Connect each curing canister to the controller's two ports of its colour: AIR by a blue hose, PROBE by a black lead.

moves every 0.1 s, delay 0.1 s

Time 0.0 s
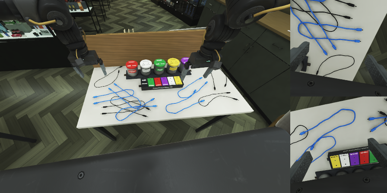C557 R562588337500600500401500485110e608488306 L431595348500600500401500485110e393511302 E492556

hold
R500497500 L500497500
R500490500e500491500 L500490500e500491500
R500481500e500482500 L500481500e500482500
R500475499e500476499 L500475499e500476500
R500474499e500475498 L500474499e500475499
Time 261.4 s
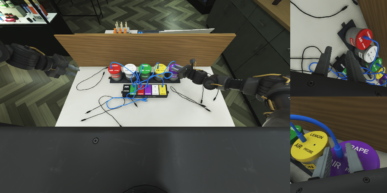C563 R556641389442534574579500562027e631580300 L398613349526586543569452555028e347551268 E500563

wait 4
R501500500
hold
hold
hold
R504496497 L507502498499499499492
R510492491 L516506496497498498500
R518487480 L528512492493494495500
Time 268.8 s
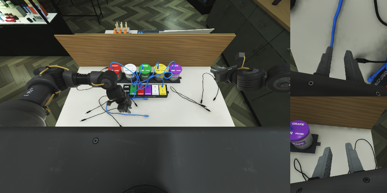C563 R606610354500560580595474519027e659551262 L476665309521597486520510598024e405583320 E500563

L507500521503532507500e542474523
L505497518506531506500e542470520
L505493516509531505500e536471516
L509490514511525503500e528477511
L512492511511518501500e521488506
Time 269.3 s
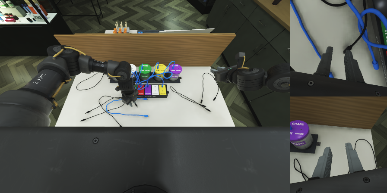C563 R606610354500560580595474519027e659551262 L480663319503599489567506574024e423569329 E500563

L510500507508510500500
L505508503
L501509501
hold
hold
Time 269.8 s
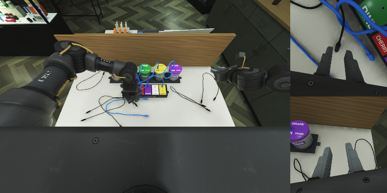C563 R606610354500560580595474519027e659551262 L483664322502600498576500565024e427569330 E500563

hold
L500505499
L500510499
L499515499501500500500
L499516500
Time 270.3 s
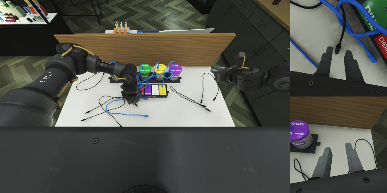C563 R606610354500560580595474519027e659551262 L483667321502600498576500565024e427572329 E500563

L500515500
L501511500
L501506500
L500504500
hold
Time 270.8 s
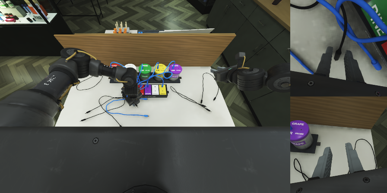C563 R606610354500560580595474519027e659551262 L483673321502600499576499565024e428576328 E500563

hold
hold
L500499499500500500476
hold
L500500500
hold
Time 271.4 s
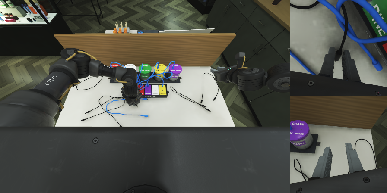C563 R606610354500560580595474519027e659551262 L483673321502600499576499565010e428576328 E500563

hold
hold
L500492500
L500482502501502499500
L501472506503508495500
L502469510506514489500
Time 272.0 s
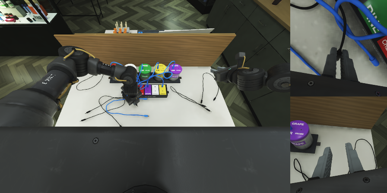C563 R606610354500560580595475519027e659551262 L483666322504600501579496562009e425572329 E500563

L503473514510519484500
L503481516514521482500
L503487516515521483500
L503490515516520485500
L503492514517518488500e461510482
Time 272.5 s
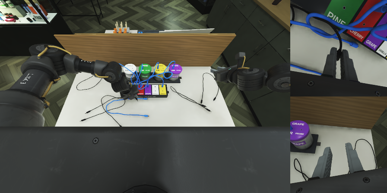C563 R606610354500560580595474519027e659551262 L485657330534593516589463526009e403570324 E500563

L503494513518517489500e465511481
L503494513519516490500
L502494512520515492500
L502494511521513494500
L502495511521512496500
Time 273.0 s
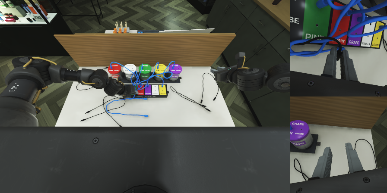C563 R606610354500560580595474519027e659551262 L486654336553578533584448487009e389577314 E500563

L502495510522511498500
L501495509523510499500
L501495508523509501500
L501495507523508503500e495519485
L501496506523506505500e499519488
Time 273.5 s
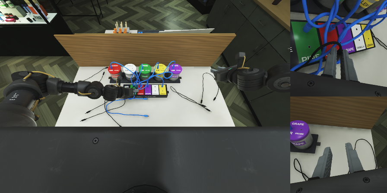C563 R606610354500560580595474519027e659551262 L487651341560562550580460454009e383586305 E500563

L501496505523505507500
L502497505522504508500
L504499506521503509500
L507503509519502509500
L510507511515501508500
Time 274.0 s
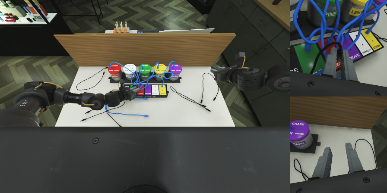C563 R606610354500560580595474519027e659551262 L488651344556549567579491440009e386598300 E500563

L510509512509500505500
L509508511505499502500
L506505507
L502502503
hold
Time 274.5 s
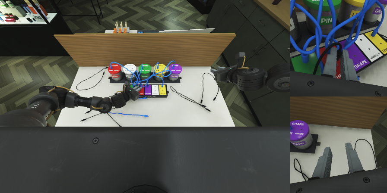C563 R606610354500560580595474519027e659551262 L492654348553545571580500440009e392603300 E500563

hold
hold
L501502499501500499500
L501503497503500498500
L501503496504501497500
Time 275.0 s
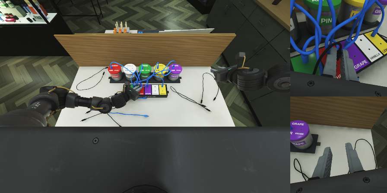C563 R606610354500560580595474519027e659551262 L492654348554543572580500440009e393604299 E500563

L500503496504500497500
L500504498503500498500
L500506499
L500506501
L500507500
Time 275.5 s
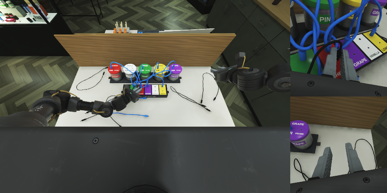C563 R606610354500560580595474519027e659551262 L492657347556539574580501440009e394608297 E500563

L500507500
L500507500
hold
L500505500
hold
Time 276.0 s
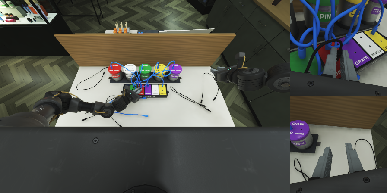C563 R606610354500560580595474519027e659551263 L492658348556538574580501440009e394609297 E500563

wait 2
L500505500
L500506500
L499508500
L500510500e503500502
hold
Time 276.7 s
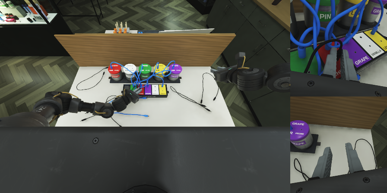C563 R606610354500560580595474519027e659551263 L492659348556537574580500440009e395609297 E500563

hold
hold
L500509500
L499511500497500502500
L499513500
L500501502500500500500
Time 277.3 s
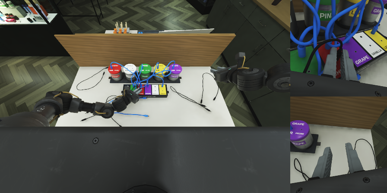C563 R606610354500560580595474519027e659551263 L492659348556537574580500440009e395609297 E500563

hold
hold
hold
hold
hold
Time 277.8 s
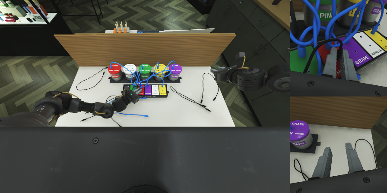C563 R606610354500560580595474519027e659551262 L492659347556537574580500440009e395609297 E500563

L500500501
L500499501
hold
hold
L500498501
hold
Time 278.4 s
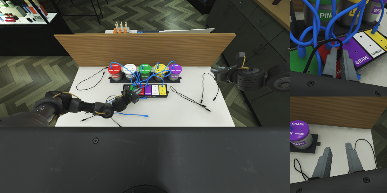C563 R606610354500560580595474519027e659551262 L492659347556538574580500440009e394609296 E500563

hold
L500499501
L500501501
L500503501
L500504501500500500500
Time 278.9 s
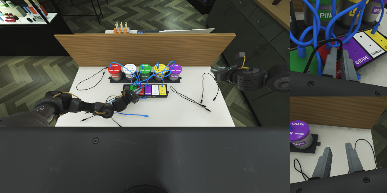C563 R606610354500560580595474519027e659551262 L492659347556537574580500440009e395609296 E500563

L500506501
L500508501499500501500
L500510501
L500511501
L500513501
L500515501498500502500
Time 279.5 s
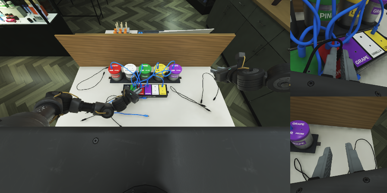C563 R606610354500560580595474519027e659551263 L492659348556537574580500440009e395609297 E500563

L500517501
L500518501497500503500
L500520501
L500522501
L500502503499500500500
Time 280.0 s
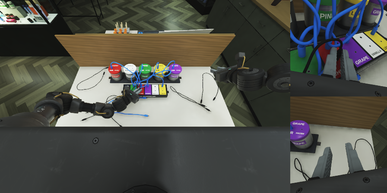C563 R606610354500559580595474519027e659551264 L492659349556535575580500440009e395610297 E500563

hold
hold
hold
hold
hold
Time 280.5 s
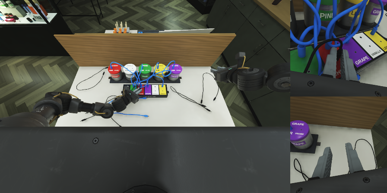C563 R606610354500560580595474519027e659551263 L492659348557536574580499440009e395609296 E500563

L501500503
L500499503
L500498503
hold
hold
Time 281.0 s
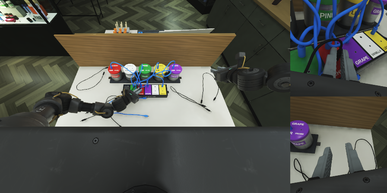C563 R606610354500560580595474519027e659551262 L492659347557537574580499440009e394609296 E500563

L500496503
L500493502
L500488502
L500484502
L500486502
